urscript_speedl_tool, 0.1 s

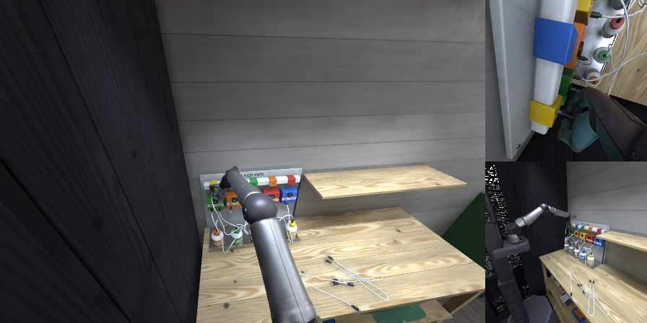R -189 610 767, -89 29 36, 33 94 4, 4, tips 18 35 106, 18 64 108, 6 44 74, -10 40 66, -22 39 60. Base. Camera 1011, 0 47 88, 100 0 0

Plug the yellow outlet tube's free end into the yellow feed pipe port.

speedl(in_tool([0.000, 0.000, 0.000, 0.00, 0.00, 0.00]), a=5)
rq_move(255)
set_thumb([0.005, 0.071, -0.031])
set_index([0.011, -0.067, -0.036])
set_middle([0.005, -0.001, -0.018])
set_ring([0.001, -0.002, -0.017])
set_little([0.007, 0.005, -0.017])
set_base([0.000, 0.000, 0.00])
